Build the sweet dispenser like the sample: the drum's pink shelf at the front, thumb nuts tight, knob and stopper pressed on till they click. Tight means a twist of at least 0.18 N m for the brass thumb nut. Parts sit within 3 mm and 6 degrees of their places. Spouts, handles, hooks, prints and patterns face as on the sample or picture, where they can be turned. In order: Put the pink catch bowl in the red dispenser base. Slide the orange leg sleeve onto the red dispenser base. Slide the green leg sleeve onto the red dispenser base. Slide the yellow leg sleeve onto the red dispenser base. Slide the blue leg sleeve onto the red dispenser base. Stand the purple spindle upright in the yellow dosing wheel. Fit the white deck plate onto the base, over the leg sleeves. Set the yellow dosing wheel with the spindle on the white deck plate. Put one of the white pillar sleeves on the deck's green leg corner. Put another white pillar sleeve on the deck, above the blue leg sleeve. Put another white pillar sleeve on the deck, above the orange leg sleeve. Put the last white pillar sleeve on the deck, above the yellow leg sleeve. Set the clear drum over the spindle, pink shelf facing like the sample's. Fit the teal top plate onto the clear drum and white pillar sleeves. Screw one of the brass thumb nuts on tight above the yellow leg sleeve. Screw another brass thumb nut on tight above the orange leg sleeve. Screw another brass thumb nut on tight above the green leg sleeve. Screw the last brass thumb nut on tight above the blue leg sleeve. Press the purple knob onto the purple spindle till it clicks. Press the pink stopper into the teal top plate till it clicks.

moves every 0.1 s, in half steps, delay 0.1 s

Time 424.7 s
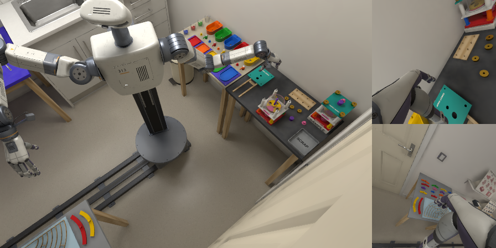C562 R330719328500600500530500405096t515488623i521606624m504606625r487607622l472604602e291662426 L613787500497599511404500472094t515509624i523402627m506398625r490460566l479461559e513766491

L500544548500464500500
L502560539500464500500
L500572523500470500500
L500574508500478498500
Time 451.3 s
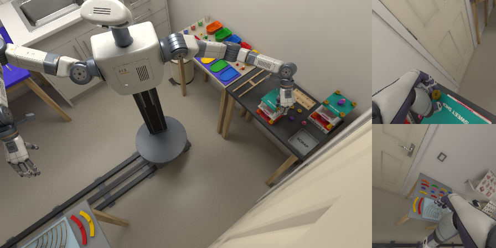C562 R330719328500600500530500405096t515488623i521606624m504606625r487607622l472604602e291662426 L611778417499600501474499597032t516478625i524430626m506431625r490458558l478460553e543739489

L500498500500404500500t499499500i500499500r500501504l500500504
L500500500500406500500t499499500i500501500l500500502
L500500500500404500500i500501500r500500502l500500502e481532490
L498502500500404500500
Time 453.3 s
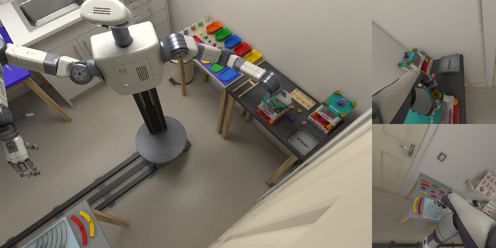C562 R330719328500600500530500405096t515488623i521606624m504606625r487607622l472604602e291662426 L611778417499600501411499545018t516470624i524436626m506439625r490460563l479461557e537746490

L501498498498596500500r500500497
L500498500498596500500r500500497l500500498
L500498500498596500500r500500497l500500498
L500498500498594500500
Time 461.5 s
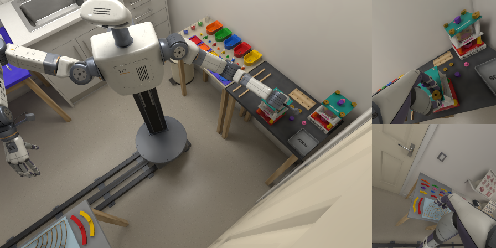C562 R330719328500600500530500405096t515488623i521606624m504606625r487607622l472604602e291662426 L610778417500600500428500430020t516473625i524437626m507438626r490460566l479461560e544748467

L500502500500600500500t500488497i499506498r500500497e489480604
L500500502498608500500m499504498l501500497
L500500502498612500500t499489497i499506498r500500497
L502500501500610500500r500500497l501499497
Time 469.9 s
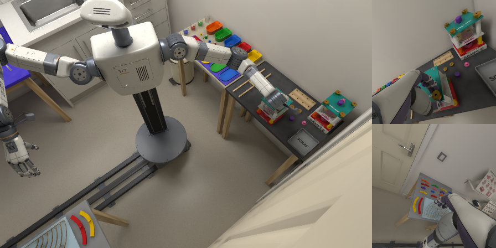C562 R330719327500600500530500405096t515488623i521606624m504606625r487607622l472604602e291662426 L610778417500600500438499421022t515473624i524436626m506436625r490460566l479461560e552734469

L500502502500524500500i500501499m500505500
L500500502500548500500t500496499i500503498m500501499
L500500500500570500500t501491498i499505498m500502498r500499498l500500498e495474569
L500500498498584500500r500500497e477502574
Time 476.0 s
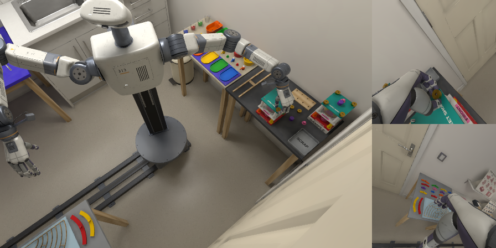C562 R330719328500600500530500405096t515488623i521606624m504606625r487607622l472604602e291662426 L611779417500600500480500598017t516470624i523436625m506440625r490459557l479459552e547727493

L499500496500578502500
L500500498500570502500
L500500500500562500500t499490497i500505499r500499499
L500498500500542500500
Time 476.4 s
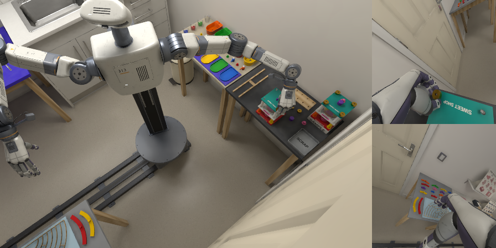C562 R330719328500600500530500405096t515488623i521606624m504606625r487607622l472604602e291662426 L611779416500600500531500595017t515470624i524436625m506440625r490458556l478458551e554723480

L500498500500518500500
Lt499489497i499507498m500505498
hold
Lt499490497
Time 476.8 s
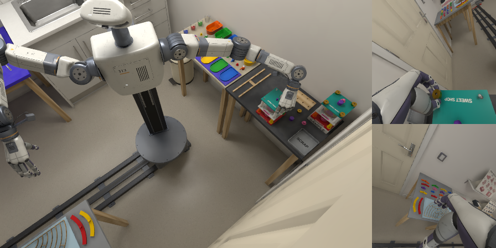C562 R330719328500600500530500405096t515488623i521606624m504606625r487607622l472604602e291662426 L611779416500600500539500592016t514469624i524436625m506440625r490457556l478458551e555723477

Lt500495499i499503499m500502499
L498498500500496500500t501500500i500499500m500499500
L498500500500480500500t500502500i500497500m500497500
L498500500500460500500t500504500i500495500m500496500e482518544
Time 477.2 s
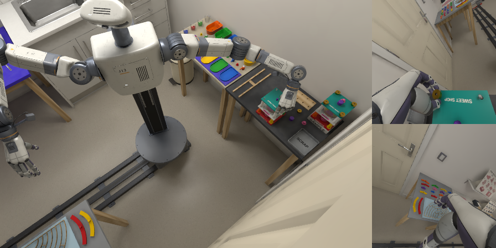C562 R330719327500600500530500405096t515488623i521606624m504606625r487607622l472604602e291662426 L611779416500600500533500594020t514471624i524435625m506438625r490457556l478458551e554723480

L498502500502440500500t500506500i500494500m500492500r500501502l500501502e469534555
L501502504502420500500t501506500i500497500r500501504l500501503
L501498504500410500500t501503500r500503505l501503504
L500498502498410500500m500498500r500501506l501501505
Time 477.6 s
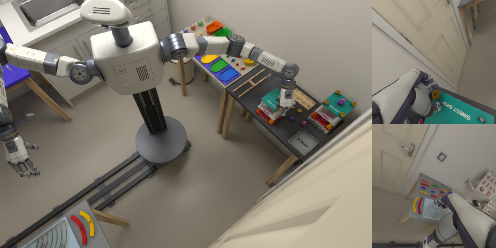C562 R330719328500600500530500405096t515488623i521606624m504606625r487607622l472604602e291662426 L611779417499600501479499598032t515477624i524430625m506431625r490459560l478460554e547729493

L498498500498414499500t500499500
L498500500500416500500r500499503l500500503
L498500500500416500500r500500502
L500500498500412500500r500500502l500500502
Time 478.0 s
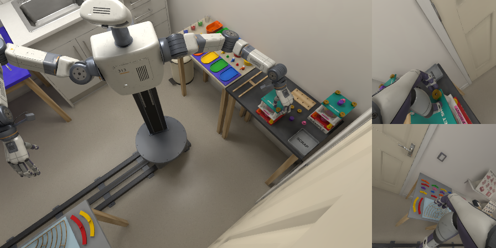C562 R330719328500600500530500405096t515488623i521606624m504606625r487607622l472604602e291662426 L611779417499600500430500572032t515477624i524430625m506430625r490459564l479461558e543730499

L500502500500408500500
L500502500500402500500r500500501
L500500500502398500500
L500498500502394501500
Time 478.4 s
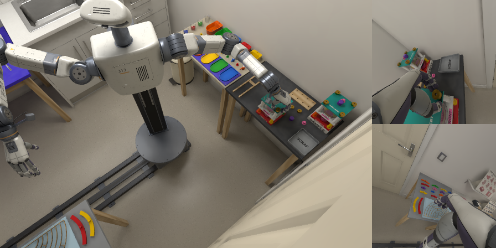C562 R330719328500600500530500405096t515488623i521606624m504606625r487607622l472604602e291662426 L610779417499600499401500510032t515477624i524430625m506430625r490460566l478460559e546733491

L500500498502398501500e538488420
L500500500502404500500e540472422
L501498504502414500500t500495500i500505500m500504500e529480429
L501498504500430500500
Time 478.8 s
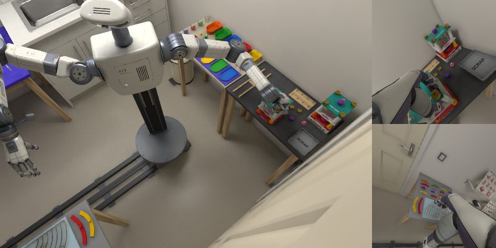C562 R330719328500600500530500405096t515488623i521606624m504606625r487607622l472604602e291662426 L610779417500600500420500441031t515476624i524430625m506430625r490460566l478460559e553730475

L500500500500456502500t500495500i500505500m500504500
Lt500500499i500505500m500504500
L500500502500512500500t500501500i500505500m500504500
L500500502500536500500i499500500m500504500
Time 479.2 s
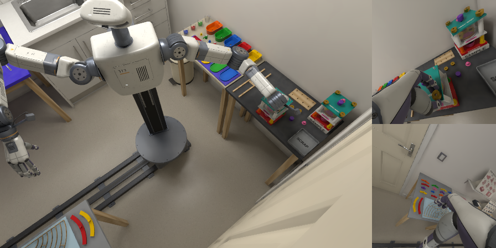C562 R330719327500600500530500405096t515488623i521606624m504606625r487607622l472604602e291662426 L610779417500600500435500424022t515473624i524437626m506436625r490460566l478460559e553732470

L499500502500558500500m500504500
L498500500500576500500m500504500e488484569
L500500498498588500500t500496500i500502500m501500500e468524570
L502500500498596500500t500492498i500505499m500501499r500500499l501500499e456536573
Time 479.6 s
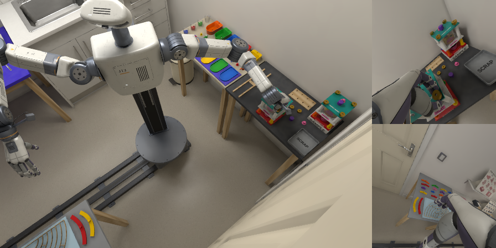C562 R330719328500600500530500405096t515488623i521606624m504606625r487607622l472604602e291662426 L610779417499600500409500459021t515474625i523435626m506439626r490460566l478460559e550730484

L502500501500604500500t501489497i500507498m500504498r500500497l501500497
L502500500500604500500t501489497i499507498
L502498500498602499500i499508498m500505498r500500497
L502498500498596499500r500500497l500500498
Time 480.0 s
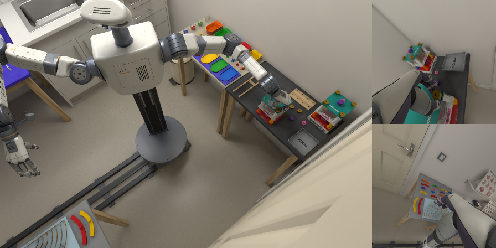C562 R330719328500600500530500405096t515488623i521606624m504606625r487607622l472604602e291662426 L611779417499600500409499542017t515470624i524436626m506439625r490460563l479460557e543731497

L502498500498588499500l500500498
L501498498500584500500r500500497l500499498
L500498498500584500500
L500500498500586500500m500503499r500499497l500499498
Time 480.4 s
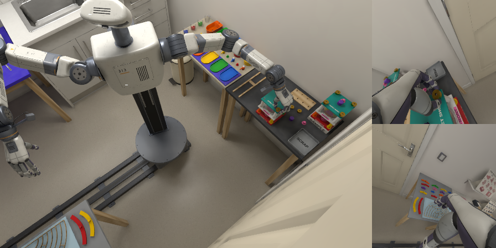C562 R330719328500600500530500405096t515488623i521606624m504606625r487607622l472604602e291662426 L611779417500600501445499583017t516471624i524437626m506440625r490460560l479460554e544728498

L500500498499586502500
L500500498500584502500
L500500498500582500500r500499498l500499498
L500498498500572500500
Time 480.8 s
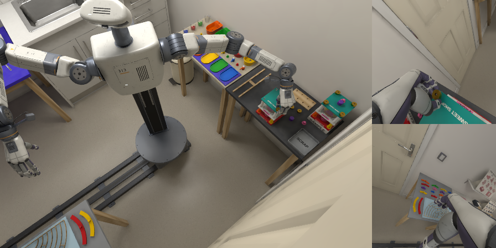C562 R330719328500600500530500405096t515488623i521606624m504606625r487607622l472604602e291662426 L611779416499600501505499600017t516471624i524437626m506440625r490459558l478459553e551724486

L500498500500556500500
L500498502500536498500t500489497r499499499
hold
L499498502500502500500
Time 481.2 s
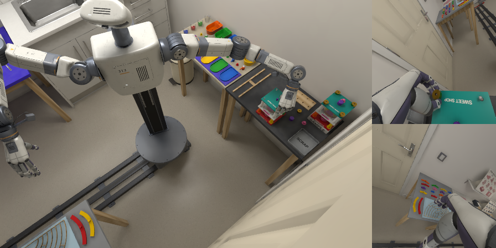C562 R330719327500600500530500405096t515488623i521606624m504606625r487607622l472604602e291662426 L611779416500600500539500592017t516470624i524436626m506440625r490458556l478458551e555723477

hold
L500498500t500491498i499507498
L500498500500498500500t500497499i499503499m500501499
L498498500500492500500t500501500i500499500m500499500
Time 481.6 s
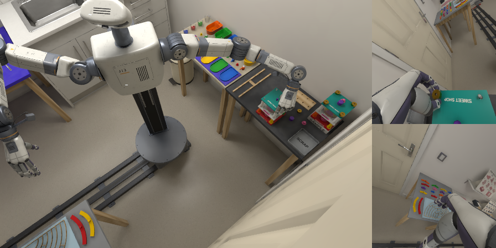C562 R330719328500600500530500405096t515488623i521606624m504606625r487607622l472604602e291662426 L611779416500600500539500592017t515470624i524436626m506440625r490458556l478458551e555723477

L499500502500478500500t500503500i500497500m500497500
L499500502500460500500t500504500i500495500m500495500
L498500500500442500500t500506500i500493500m500491500r500500503l501502502e472520561
L498500500500426500500t500503500i500496499r500501503l500501503
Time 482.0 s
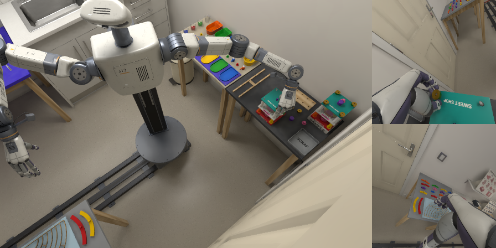C562 R330719328500600500530500405096t515488623i521606624m504606625r487607622l472604602e291662426 L611779417499600500518500598025t515474624i524432626m506435625r490458556l478458551e551724486

L500498502500416500500m500496500r500502507l501502506
L500498502500414500500r500500504l500501504e466518552
L498500500500412500500r500500503e463542532
L500500500500410500500r500500502l500500502e459574502
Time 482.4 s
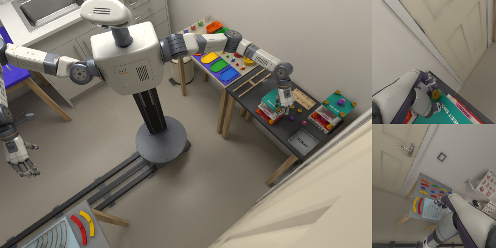C562 R330719328500600500530500405096t515488623i521606624m504606625r487607622l472604602e291662426 L611779417499600501457499590032t515476624i524429625m506430625r490459562l478461557e544731497

L501500498500408500500r500500502e465576484
L500502498500404500500r500500502
L500502500502400500500r500500502l501500501
L500500500502398500500l501500501
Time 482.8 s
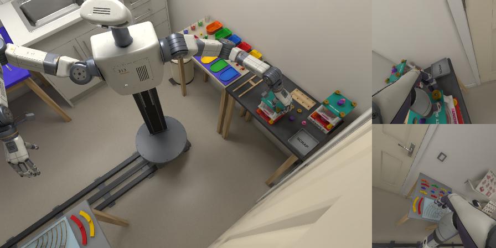C562 R330719328500600500530500405096t515488623i521606624m504606625r487607622l472604602e291662426 L610779417499600499409500542032t515476624i524429625m506430625r490459564l478461558e539743492

L500500500502400500500t500496500i500503500m500504500r500501501
L500502500502418501500
L500502500502440501500t500496500i500504500m500504500
L499502502502468501500t500496500i500504500m500504500
